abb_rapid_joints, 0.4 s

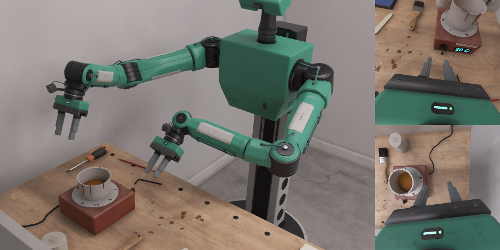R joints 82 26 -52 57 -122 87 13, 854 -280 1112, 44 8 -90, 15 -99 -1, 50. L joints 70 13 -81 97 -160 86 78, 684 -45 975, 78 -2 -63, -4 -100 -1, 31. Torso joints 646. Camera 1622 854 1854, -69 -55 -47, -63 77 2
T_ROB_R: MoveAbsJ [81.5,26.2,-52.2,57.5,-122.4,87.4,13.3], vmax, fine, tool0;
T_ROB_R: g_MoveTo 50.0;
T_ROB_L: MoveAbsJ [69.8,13.2,-80.8,97.0,-159.6,85.8,77.8], vmax, fine, tool0;
T_ROB_L: g_MoveTo 30.9;
Set_torso [646.4];

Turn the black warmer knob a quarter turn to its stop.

T_ROB_L: MoveAbsJ [73.4,9.3,-89.1,92.4,-162.5,82.9,86.7], vmax, fine, tool0;
